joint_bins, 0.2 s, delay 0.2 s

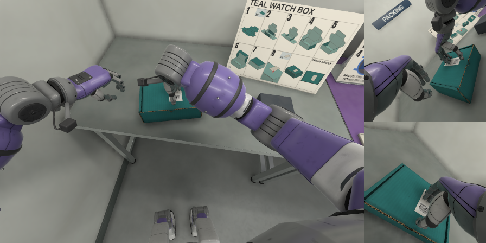R joints 55 16 -55 104 15 -97 55, 470 -8 950, -8 -5 -100, 100 1 -8, 51, tips 15 14 124, 21 80 126, 4 80 125, -13 80 122. L joints 23 60 -21 129 48 -42 6, 437 169 1024, 36 -16 -92, -69 62 -38, 18, tips 15 -30 124, 23 -64 125, 7 -63 126, -10 -40 66. Torso joints 510. Base. Head -6 60. Camera 103 -6 1388, 49 -5 -87, -10 -99 0

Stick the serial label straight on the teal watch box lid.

130 127 129 123 129 130 126 136 128 128 128 128 128 128 128 128 128 128 128 128 128 128 128 128 128 128 128 48 128 128 128 128 128 128 128 128 128 128 128 128 128 128 128 128 128 128
